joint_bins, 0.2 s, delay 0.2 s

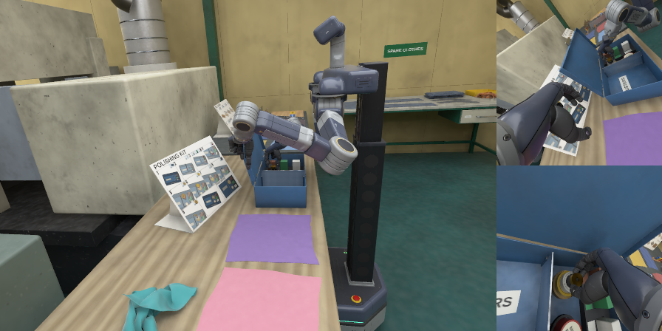R joints -90 18 33 111 -52 -112 60, 327 12 90, 0 1 -100, 89 -47 0, 21, tips 16 28 124, 25 63 125, 6 65 125, -10 43 56, -22 42 51. L joints 86 75 -59 80 117 -105 -67, 382 413 266, 6 -17 -98, -34 92 -18, 55, tips 15 -12 124, 24 -82 125, 6 -82 125, -10 -40 66, -21 -40 60. Torso joints 596. Base. Camera 193 1343 603, 18 -92 -35, -98 -17 -8

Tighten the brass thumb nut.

112 146 155 115 105 127 143 18 128 128 128 128 128 128 128 128 128 128 128 128 128 128 128 128 128 128 128 128 128 128 146 128 128 128 128 128 128 128 128 128 128 128 128 128 128 128 128 128 128 128
